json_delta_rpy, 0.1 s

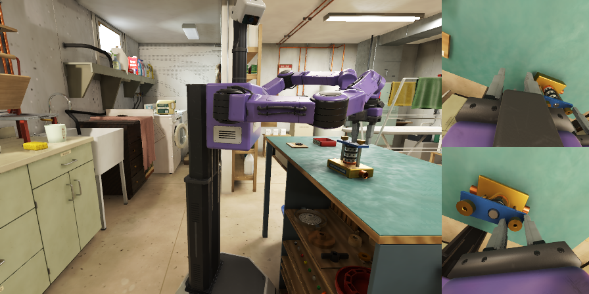R 527 0 145, 0 -1 -100, 83 -56 0, 37. L 509 264 180, 0 -1 -100, 58 -81 0, 44. Base. Camera 260 -957 307, -28 93 -22, 96 29 0

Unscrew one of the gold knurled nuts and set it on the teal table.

{"right": {"rotation": {"roll": 0.1, "pitch": -0.1, "yaw": -12.8}}}
